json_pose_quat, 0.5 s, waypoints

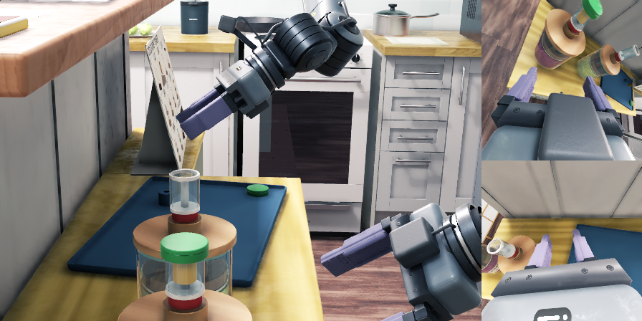R 425 -126 258, 80 19 -57, 22 -97 0, 43. L 235 280 183, 79 -22 -57, 5 -91 41, 94. Base. Camera 320 908 516, 3 -96 -29, -100 -3 1
{"right": {"position": [0.425, -0.126, 0.258], "rotation": [0.053, -0.880, -0.099, -0.462], "gripper": 0.043}, "left": {"position": [0.235, 0.280, 0.183], "rotation": [0.179, 0.880, 0.115, 0.425], "gripper": 0.094}, "base": [0.000, 0.000, 0.000]}

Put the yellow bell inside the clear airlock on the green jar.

{"right": {"position": [0.447, -0.312, 0.186], "rotation": [-0.012, -0.885, 0.019, -0.466]}, "left": {"position": [0.234, 0.281, 0.183]}}
